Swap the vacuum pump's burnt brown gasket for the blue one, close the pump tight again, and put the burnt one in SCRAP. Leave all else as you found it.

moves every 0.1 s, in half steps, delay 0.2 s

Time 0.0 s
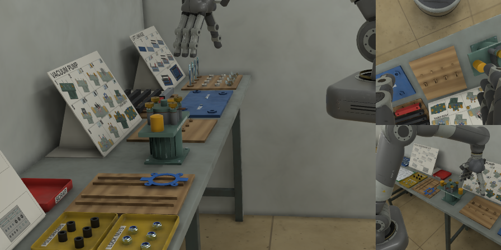C515 R507557695500600500441500420152t500408676i530590678m500590678r470590678e591462648

hold
B504500506
B513500521
B524501538
R495502498 B532501550
B534502552
B530501548
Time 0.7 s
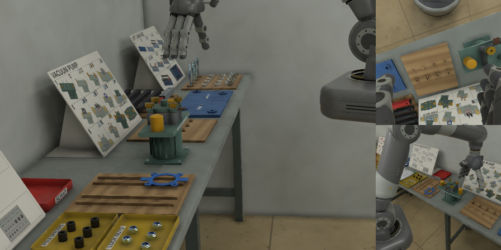C515 R495557688500600500447500415152t500408676i530590678m500590678r470590678e584462648

B522501533
B510500516
R504498503
hold
hold
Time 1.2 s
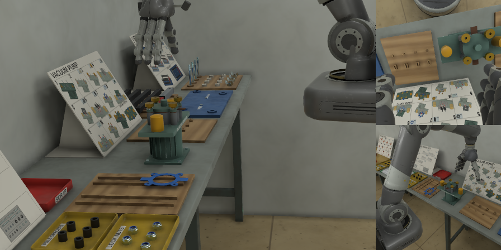C515 R476557675500600500459500409152t500408676i530590678m500590678r470590678e568462647

hold
hold
hold
hold
hold
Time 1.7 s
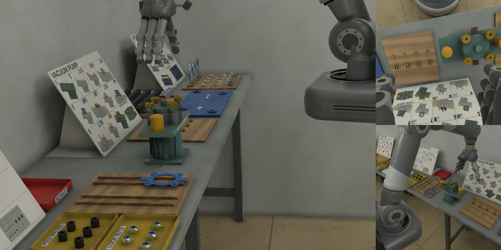C515 R477557676500600500458500409152t500408676i530590678m500590678r470590678e568462647

Ri500505498r500505498
Ri500516492r500516492
Ri500522488r500522488
Ri500523486r500523486
Ri500516489r500516489
Ri500513490r500513490
Ri500509493r500509493
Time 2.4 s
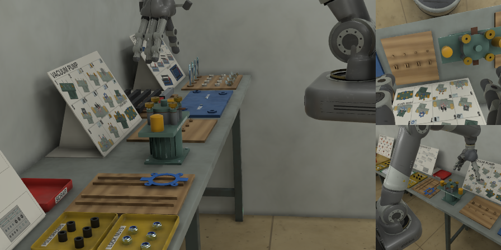C515 R477557676500600500458500409152t500407676i530611667m500590678r470611667e568462647

hold
R499500498500504500500t500504500m500497500
R497504490500536500500t500512500m500489500
R494508478500572500500m500488500
R493508472500588500500t500510499m500489499
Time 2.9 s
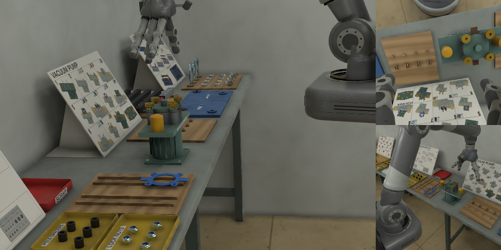C515 R477557676500600500457500410152t500408676i530625657m500589678r470625657e568462647

R493508472500590500500t500508499m500490499
R491510473500592500500t500507500m500489500
R491510473500592500500t500507500m500488500
R494510474500590500500t500507500m500488500
R496510473500590500500t500507500m500488500
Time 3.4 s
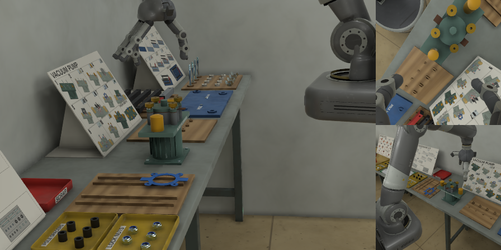C515 R475559669500600500405500469124t500424676i530625657m500571678r470625657e566463643

R493510472500590500500t500508500m500488500
R491510473501590502500t500508500m500488500
R493508472501590502500t500509500m500488500
R496508473500590500500t500509500m500488500
R493510472500590500500t500510500m500488500
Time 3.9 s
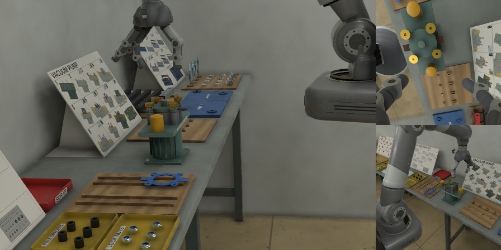C515 R473562661500600500416500554096t500433676i530625657m500553678r470625657e564463637

R493510472500590500500t500510500m500488500
R493508472500592500500t500510500m500488500
R493508472501592502500t500509500m500494500
R493510472501590502500t500511500m500495500
R495510471498590501500t500512500m500496500
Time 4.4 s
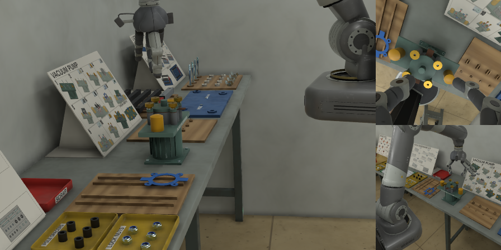C515 R471565653501600500489500599065t500446676i530625657m500535678r470625657e561464631

R495510471500592500500t500512499
R493510472500592500500t500513499
R491510469500594500500t500502499m500497499
R492508470500594500500t500503499i500498502m500493498r500498502
R492510470500594500500t500504500i500499500m500501500r500499500
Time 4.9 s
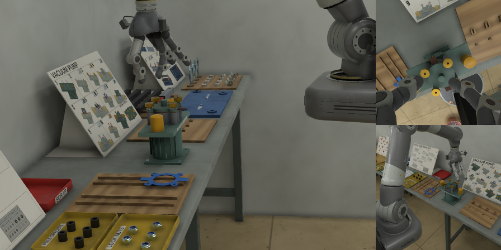C515 R469568645500600500571500570043t500462676i530625657m500529678r470625657e559465624

R494510470500596500500t500504501m500502501
R495508476500580500500t500504500i500501499r500501499
R498504487500540500500t500501500m500499500
R499502498500510500500t500504499i500503498m500493498r500503498
Rt500502500i500504496m500501500r500504496
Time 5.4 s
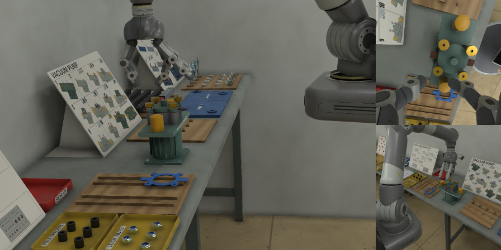C515 R467570637500600500599500490038t500467676i530620661m500528678r470620661e557467615

Ri500503497r500503497
R500504500i500502498r500502498
R502518499
R502534499
R501540497
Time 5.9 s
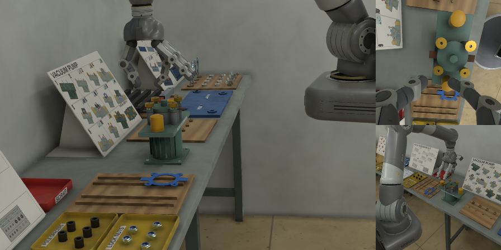C515 R467571637500600500599500485035t500469676i530624657m500528678r470624657e557468615

R499538498
R502532499
R503526501
R501524502
R500520500
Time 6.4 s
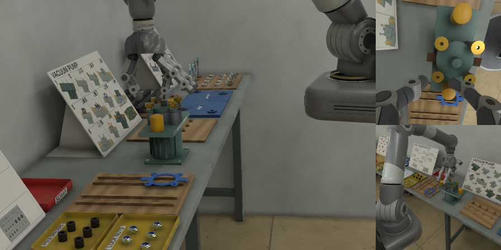C515 R467581637500600500599499485036t500469676i530624657m500528678r470624657e554470614

R500510500
hold
hold
R501502502
Rt500504500m500496500
